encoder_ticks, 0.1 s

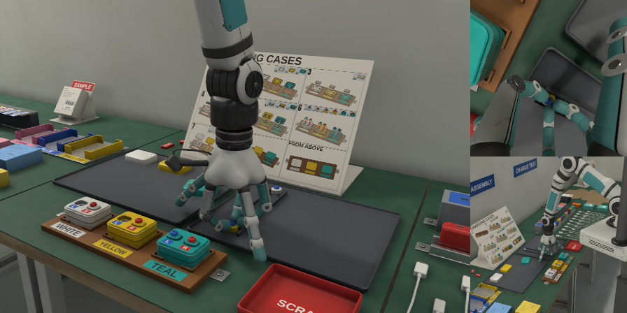R joints -12 52 110 0 18 10, 514 96 12, 0 0 -100, 100 2 0, 13, tips 0 -14 133, 112 -36 129, 9 12 133, -8 12 133, -111 -36 131. Torso joints 781. Base. Camera 136 -395 370, 57 74 -35, 79 -61 2
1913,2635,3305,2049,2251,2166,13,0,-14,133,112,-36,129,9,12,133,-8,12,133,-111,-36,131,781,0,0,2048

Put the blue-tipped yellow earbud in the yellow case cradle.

1913,2635,3305,2049,2251,2166,0,0,-13,132,112,-36,129,9,11,132,-8,11,132,-113,-37,129,781,0,0,2048
